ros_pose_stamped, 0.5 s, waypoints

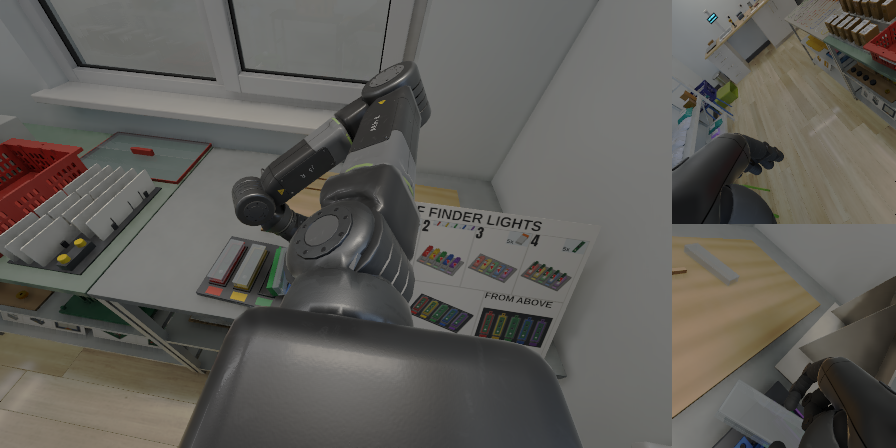R 118 -467 74, 2 -8 -100, -97 -24 0, 19, tips 17 23 107, 18 68 108, 7 45 63, -11 43 56, -22 42 51. L 517 139 524, 0 0 -100, -100 0 0, 96, tips 15 12 123, 21 -106 124, 4 -106 125, -13 -107 122, -28 -104 102. Base. Head -81 47. Camera 24 -81 598, 7 -67 -74, -99 -15 4
right_pose: {position: {x: 0.1181, y: -0.4672, z: 0.0738}, orientation: {x: 0.787, y: -0.616, z: 0.032, w: 0.025}}
right_gripper: {position: 0.0191}
right_thumb: {thumb_x: 0.0174, thumb_y: 0.0226, thumb_z: 0.1074}
right_index: {index_x: 0.0177, index_y: 0.0685, index_z: 0.1084}
right_middle: {middle_x: 0.0066, middle_y: 0.0450, middle_z: 0.0626}
right_ring: {ring_x: -0.0106, ring_y: 0.0428, ring_z: 0.0565}
right_little: {little_x: -0.0222, little_y: 0.0416, little_z: 0.0513}
left_pose: {position: {x: 0.5170, y: 0.1391, z: 0.5242}, orientation: {x: -0.707, y: 0.707, z: 0.001, w: 0.000}}
left_gripper: {position: 0.0960}
left_thumb: {thumb_x: 0.0151, thumb_y: 0.0120, thumb_z: 0.1231}
left_index: {index_x: 0.0211, index_y: -0.1057, index_z: 0.1242}
left_middle: {middle_x: 0.0040, middle_y: -0.1062, middle_z: 0.1253}
left_ring: {ring_x: -0.0125, ring_y: -0.1069, ring_z: 0.1215}
left_little: {little_x: -0.0281, little_y: -0.1044, little_z: 0.1022}
base: {forward: 0.0000, left: 0.0000, turn_left: 0.000}
head: {pan: -1.420, tilt: 0.819}

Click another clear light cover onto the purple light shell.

right_pose: {position: {x: 0.0781, y: -0.4061, z: 0.0577}, orientation: {x: 0.684, y: -0.728, z: 0.038, w: 0.039}}
right_gripper: {position: 0.0039}
right_thumb: {thumb_x: 0.0178, thumb_y: 0.0318, thumb_z: 0.1040}
right_index: {index_x: 0.0192, index_y: 0.0579, index_z: 0.1042}
right_middle: {middle_x: 0.0066, middle_y: 0.0450, middle_z: 0.0625}
right_ring: {ring_x: -0.0108, ring_y: 0.0431, ring_z: 0.0563}
right_little: {little_x: -0.0218, little_y: 0.0416, little_z: 0.0512}
left_pose: {position: {x: 0.5165, y: 0.1391, z: 0.5243}, orientation: {x: -0.707, y: 0.707, z: 0.001, w: 0.000}}
base: {forward: 0.0001, left: 0.0001, turn_left: 0.000}
